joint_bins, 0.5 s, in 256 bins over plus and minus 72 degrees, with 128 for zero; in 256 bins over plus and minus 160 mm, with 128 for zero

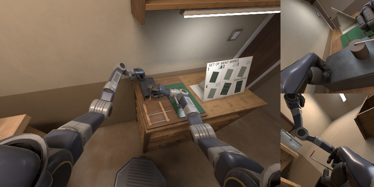R joints 12 47 -28 30 122 -96 -107, 542 -14 120, -4 91 -42, -6 42 91, 7, tips 18 31 106, 18 62 108, 6 43 74, -10 40 66, -22 39 59. L joints 2 61 -11 34 55 -62 -62, 717 54 99, 18 -24 -95, -55 78 -30, 0, tips 15 -49 121, 22 -54 127, 4 -50 124, -12 -51 122, -27 -53 109. Torso joints 604. Base. Camera 108 8 623, 65 7 -75, 10 -99 0

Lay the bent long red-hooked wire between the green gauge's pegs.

127 128 128 128 128 128 128 13 127 129 128 128 124 128 128 128 128 128 128 128 128 128 128 128 128 128 128 128 128 128 0 128 128 128 128 128 128 128 128 128 128 128 128 128 128 128 128 128 128 128
